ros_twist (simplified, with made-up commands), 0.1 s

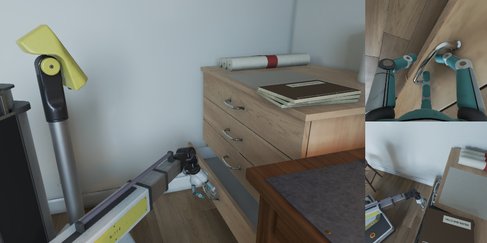R 328 651 305, 38 20 -90, 80 42 43, 44, tips 0 -30 147, 25 15 146, -25 15 146. Camera 462 -471 1100, -20 91 -35, 98 21 -2

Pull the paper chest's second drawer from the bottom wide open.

twist: {linear: {x: -0.001, y: -0.001, z: -0.010}, angular: {x: 0.00, y: 0.00, z: 0.00}}
gripper: {position: 0.044}
thumb: {thumb_x: 0.000, thumb_y: 0.000, thumb_z: 0.000}
index: {index_x: 0.000, index_y: 0.000, index_z: 0.000}
middle: {middle_x: 0.000, middle_y: 0.000, middle_z: 0.000}
